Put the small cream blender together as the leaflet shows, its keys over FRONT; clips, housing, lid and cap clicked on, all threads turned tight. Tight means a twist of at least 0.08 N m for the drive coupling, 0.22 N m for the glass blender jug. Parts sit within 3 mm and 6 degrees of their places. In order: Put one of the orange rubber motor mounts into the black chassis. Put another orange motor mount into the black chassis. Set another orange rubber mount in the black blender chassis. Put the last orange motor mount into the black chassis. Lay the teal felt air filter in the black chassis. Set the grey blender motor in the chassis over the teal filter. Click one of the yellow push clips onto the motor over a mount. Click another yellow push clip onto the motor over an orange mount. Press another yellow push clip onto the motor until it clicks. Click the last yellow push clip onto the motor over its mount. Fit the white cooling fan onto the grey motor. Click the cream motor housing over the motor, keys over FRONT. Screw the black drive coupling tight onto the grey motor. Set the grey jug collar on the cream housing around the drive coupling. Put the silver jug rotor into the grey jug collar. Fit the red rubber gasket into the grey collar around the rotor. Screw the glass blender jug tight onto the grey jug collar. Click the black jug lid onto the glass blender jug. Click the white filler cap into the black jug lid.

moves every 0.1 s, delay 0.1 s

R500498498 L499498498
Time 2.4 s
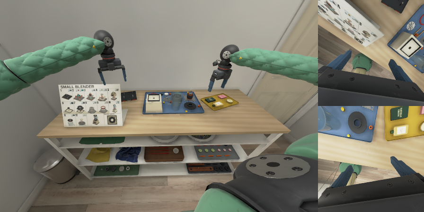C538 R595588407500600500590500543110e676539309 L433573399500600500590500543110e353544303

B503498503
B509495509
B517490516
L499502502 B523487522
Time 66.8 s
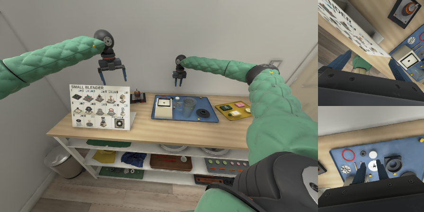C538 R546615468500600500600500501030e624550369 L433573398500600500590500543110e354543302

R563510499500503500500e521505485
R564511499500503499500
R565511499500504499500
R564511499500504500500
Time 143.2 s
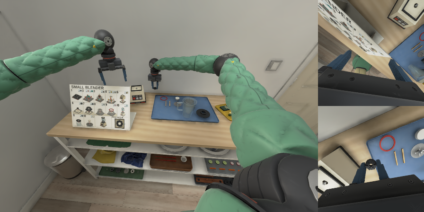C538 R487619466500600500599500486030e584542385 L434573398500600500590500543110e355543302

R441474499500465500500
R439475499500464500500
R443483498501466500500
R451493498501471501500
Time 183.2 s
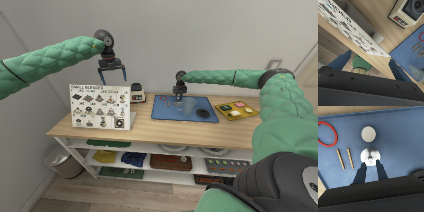C538 R542636445500600500600500508028e635553362 L433572398500600500590500543110e354544302

hold
hold
hold
R500506498
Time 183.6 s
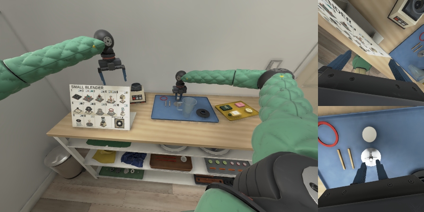C538 R542636445500600500600500508028e635553362 L433572398500600500590500543110e354544302

R500515499
R500518499
R499515499
R499508499
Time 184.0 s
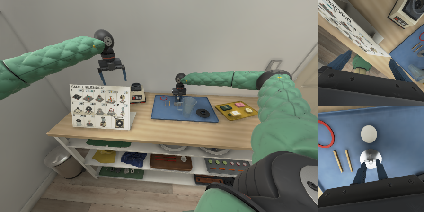C538 R542642445500600500600500508028e634555362 L433572398500600500590500543110e354544302

hold
hold
R500497498500500500481
hold
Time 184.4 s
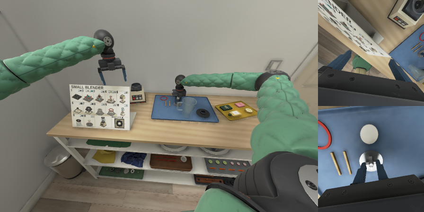C538 R542645445500600500600500508028e634555363 L433572398500600500590500543110e354544302

hold
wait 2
R500498499500500500495
hold
hold
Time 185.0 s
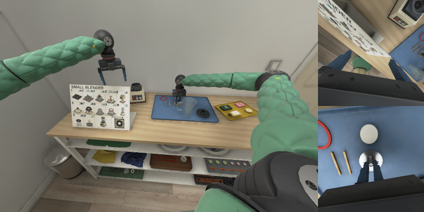C538 R542644445500600500600500508013e634555363 L433572398500600500590500543110e354544302

hold
R499486498
R496473499
R482463503500499500500e483489512
R466460506500497500500
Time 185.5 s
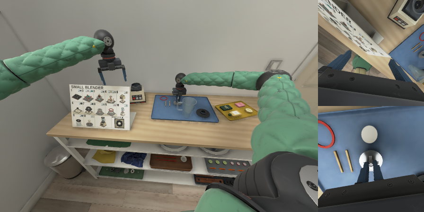C538 R541639445500600500600500508013e635554362 L433572398500600500590500543110e354544302

R451462510500496500500
R444470511500496500500
R439472513500496500500
R441473512501496500500e445492528
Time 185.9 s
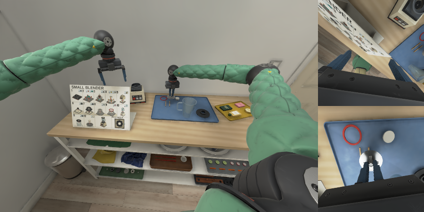C538 R523626449500600500599500513013e622549371 L433573398500600500590500543110e354544302

R442473512501496500500e442489526
R442472512501495500500
R442472511500495500500
R441473511500496500500
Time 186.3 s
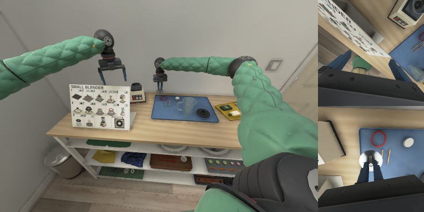C538 R498614455500600500598500519013e601543380 L434572398500600500590500543110e354543302

R441474512501496500500
R441474512501496500500
R441473512501496500500e429495511
R443474511500496500500e426495508
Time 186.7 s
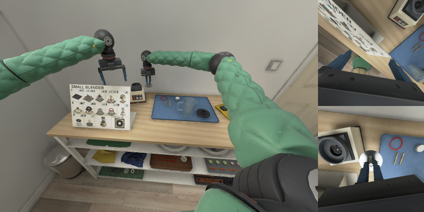C538 R473604460500600500597500525013e578540386 L434572398500600500590500543110e355543302

R444480511500496500500
R451491509501496500500
R470507505
R491519501
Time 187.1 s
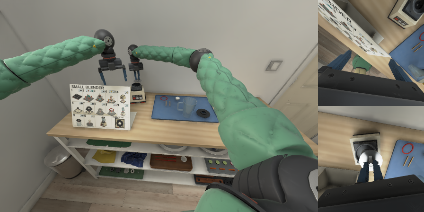C538 R450597465500600499595500531013e552537388 L434572398500600500590500543110e355543302

R502516500
R502504499
hold
hold
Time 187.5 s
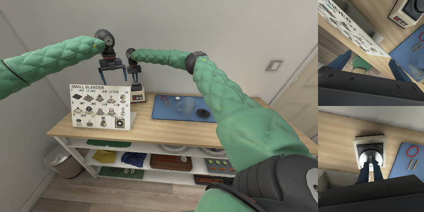C538 R448603466500600500595500531013e550540388 L434572398500600500590500543110e355543302

R499498498
hold
R501499498
hold
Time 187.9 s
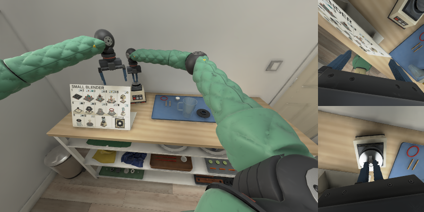C538 R448603466500600500595500532013e550541388 L434572398500600500590500543110e355543302

hold
hold
hold
hold
R500503498
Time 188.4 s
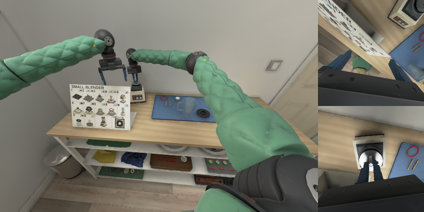C538 R448603466500600500595500531013e550541388 L434572398500600500590500543110e355543302

R500508498
R500511498
R500511498
R500511498
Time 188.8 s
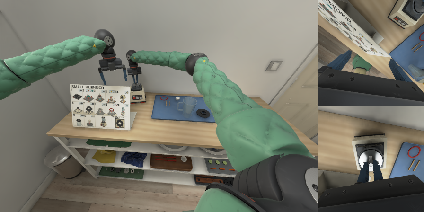C538 R448607466500600500595500531013e551542388 L434572398500600500590500543110e355543302

R500510498
R500505498
hold
hold
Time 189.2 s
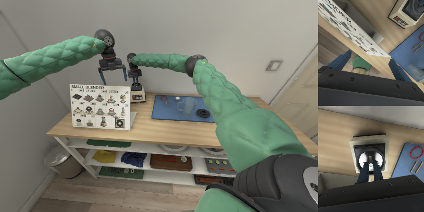C538 R448611466500600500595500531013e551544389 L434572398500600500590500543110e355543302

R499500498500500500510
R499500498500500500507
hold
hold
R501492499
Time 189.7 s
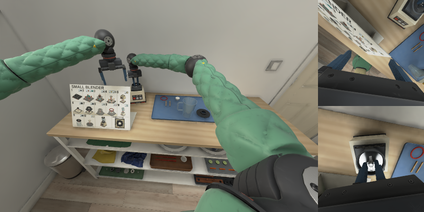C538 R448611466500600500595500531020e550545389 L434572398500600500590500543110e355543302

R502481499
R515477499500499500500
R536484498500498500500
R555495499500497500506e537502499
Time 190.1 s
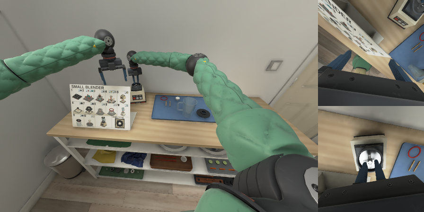C538 R451606466500600500595500532020e553542388 L434573398500600500590500543110e356543302

R562502500500497500500e540505498
R564506501500497500500e541506496
R564507501500497500500
R560508500500497500500
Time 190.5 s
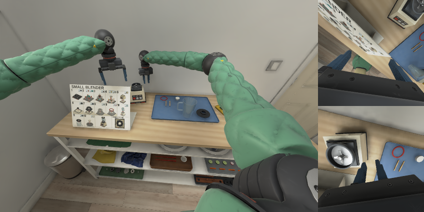C538 R475607467500600500593500536026e575541387 L434572398500600500590500543110e355543302

R560513499500497500500
R555523499
R548535500500498499500
R536547500
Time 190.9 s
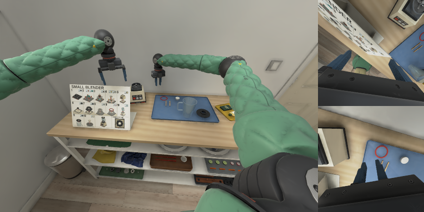C538 R500613467499600501592500540026e596545382 L434572398500600500590500543110e354543302

R522554499499499500500e501525500
R511550499e492524504
R504537499e487519506
R500523498e486515505
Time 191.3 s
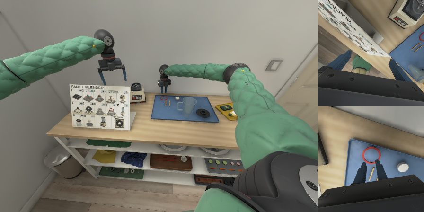C538 R511635468500600499591501541026e601554380 L433573398500600500590500543110e354543302

R499509497
R500499498
hold
hold
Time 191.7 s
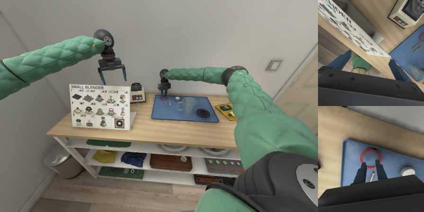C538 R511642467500600500591500541026e601556381 L434572398500600500590500543110e354543302

hold
hold
R498498499
hold
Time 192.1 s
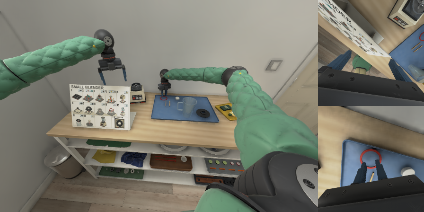C538 R511641468500600500591500541026e601556381 L434572398500600500590500543110e354543302

hold
hold
R500505499
R500512499
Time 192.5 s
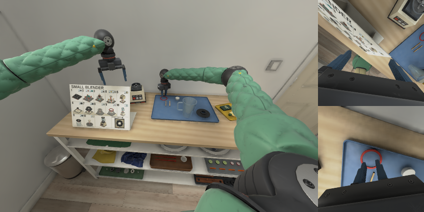C538 R511642468500600500591500541026e601556381 L434572398500600500590500543110e354543302

R500515499
R500511499
R500506498
R500501498501500500513
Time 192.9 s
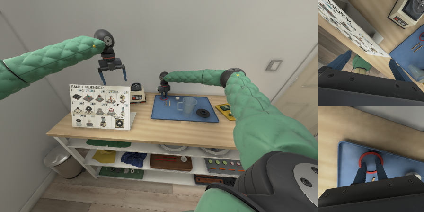C538 R511648468500600500591500541026e600559381 L434572398500600500590500543110e354543302

hold
hold
R499497499
hold
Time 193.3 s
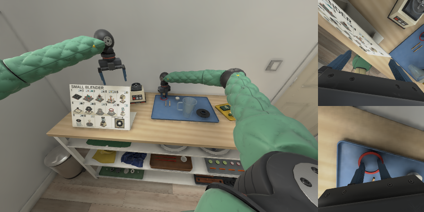C538 R511648468500600500591500541036e600559381 L434572398500600500590500543110e354543302

hold
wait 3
R501497498
hold
hold
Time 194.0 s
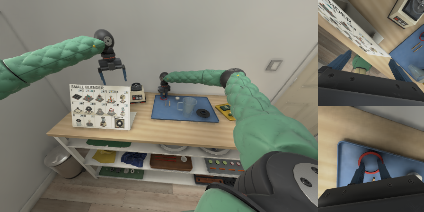C538 R511648468500600500591500541036e600559381 L434572398500600500590500543110e354543302

hold
R499485498
R498470498
R493452498500503500500
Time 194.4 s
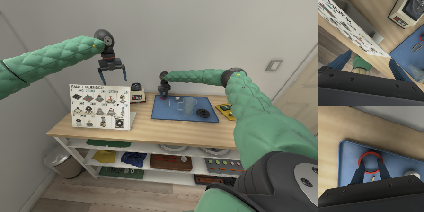C538 R511644468500600500591500541036e600558381 L434572398500600500590500543110e354543302

R486442498500506500500e483479506
R473439498500512499500e472477509
R462442498500518499500
R451455497500523500500
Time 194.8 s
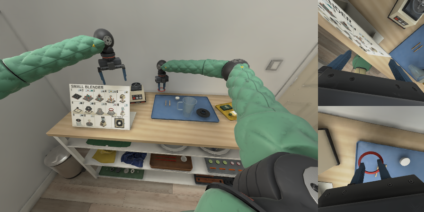C538 R503621468500600500596500529036e598548381 L433572398500600500590500543110e354543302

R443463497500526500500
R439471497500528500500
R437472497500529500500
R437474496500530500500e433491509
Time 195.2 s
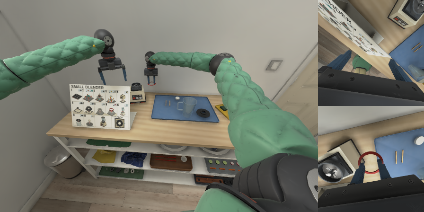C538 R480607467500600500600500491036e581542386 L434572398500600500590500543110e355543302

R436475496500530500500
R439481496501529500500
R445491496501526500500
R467507498501516501500
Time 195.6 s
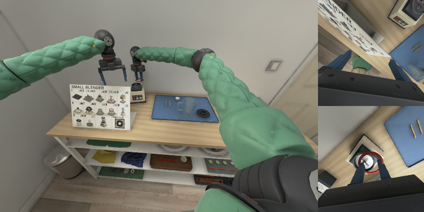C538 R454599466501600500587499450036e558537388 L434573398500600500590500543110e355543302

R488520498
R502517499500501500500
R502506499
hold
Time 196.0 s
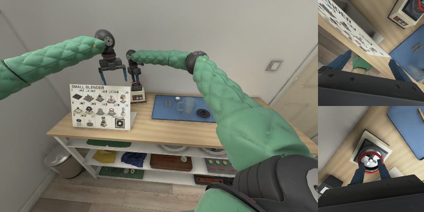C538 R448606466500600500581500442036e550540388 L434573398500600500590500543110e355543302

hold
hold
hold
hold
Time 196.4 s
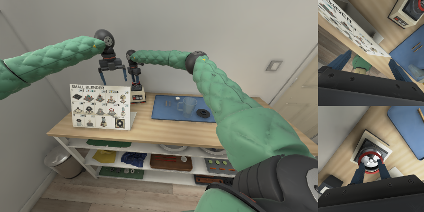C538 R448605466500600500581500442036e550540388 L434573398500600500590500543110e355543302

R500499498494500505500
R499500497489500509500
R500504498488500509500
R499506498491500506500
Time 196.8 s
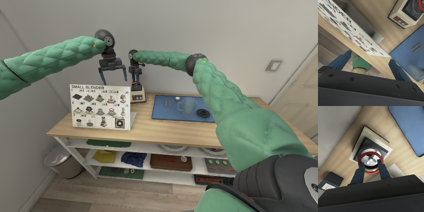C538 R448606466492599490581500442037e551543388 L434573398500600500590500543110e355543302

R499507498495500503500
R499508498
R500508498
R501506499501500500500
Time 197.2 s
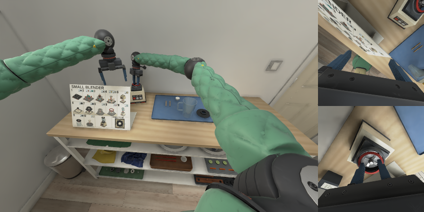C538 R448610466488598483581500442037e550548389 L434573398500600500590500543110e355543302

R501506499505500497500
R500505499509500494500
R499504498511500492500
R499502498511500492500
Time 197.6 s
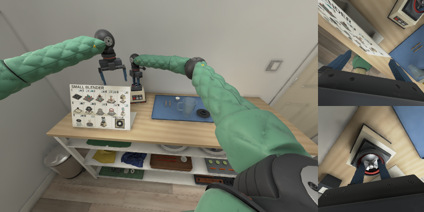C538 R448613466494599492581500442036e550547389 L434573398500600500590500543110e355543302

R499501498507500495500
hold
hold
hold
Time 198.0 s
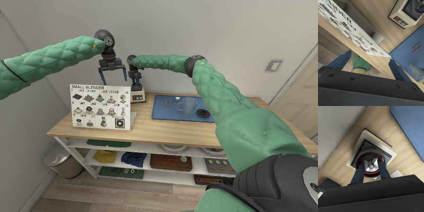C538 R448614466500600500581500442036e550545389 L434573398500600500590500543110e355543302

R500497498
R500497498500500500497
R500497498
hold
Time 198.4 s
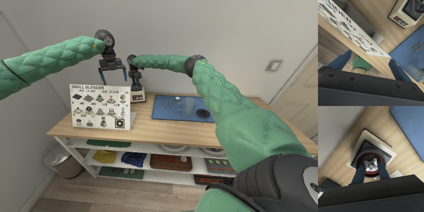C538 R448614466500600500581500442033e550545389 L434573398500600500590500543110e355543302

hold
hold
R500495498
R500491498
R500489498
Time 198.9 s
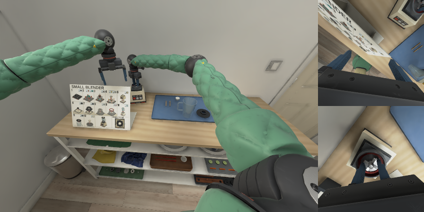C538 R448613466500600500581500442033e550544388 L434573398500600500590500543110e355543302

R500490498
hold
R499496499
hold
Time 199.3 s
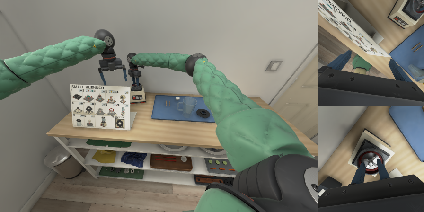C538 R448610466500600500581500442033e551543388 L434573398500600500590500543110e355543302

hold
R501486497e487498499
R505474495501499500500
R521470487501496500500
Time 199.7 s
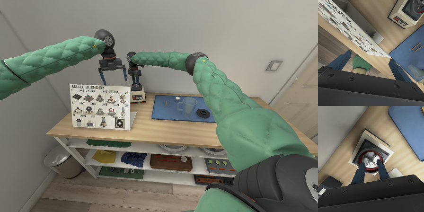C538 R448607465499600500582500442033e551542388 L434573398500600500590500543110e355543302

R540477477500493499540
R553486471499491500540
R558493468499489500540
R559498468500489500540
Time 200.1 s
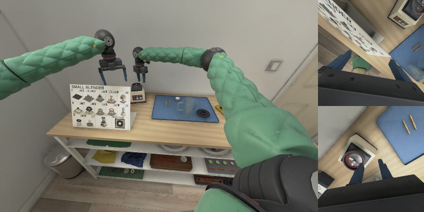C538 R466599456500600500587501451053e570536387 L434573398500600500590500543110e355543303

R557498468500489499540e553502488
R558497467499489499528e553503485
R557497466499489500500e553504482
R559497466499489500500
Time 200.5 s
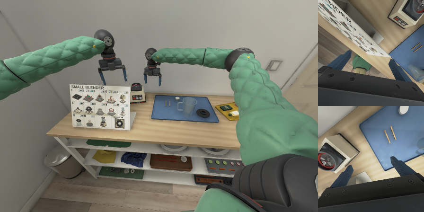C538 R490599444500600501594500466110e597535380 L434572398500600500590500543110e355543302

R560497467499489500500
R559498467499489499500
R560498467499489499500
R558497467500489500500e549510468
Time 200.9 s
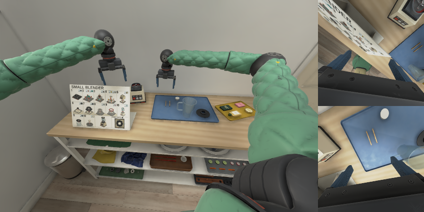C538 R515598430500600501598500482110e623538369 L434572398500600500590500543110e354543302

R558497467500489500500e546509466
R558497467499489499500
R559498467499489499500
R555504469499490500500
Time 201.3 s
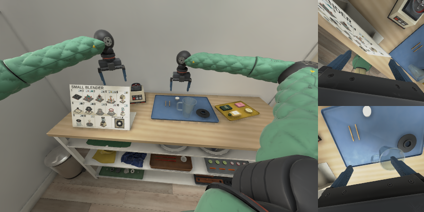C538 R539598417500600501600500498110e645543353 L433572398500600500590500543110e354544303

R548511473500492500500
R528520483500495499500
R510524492
R499517499
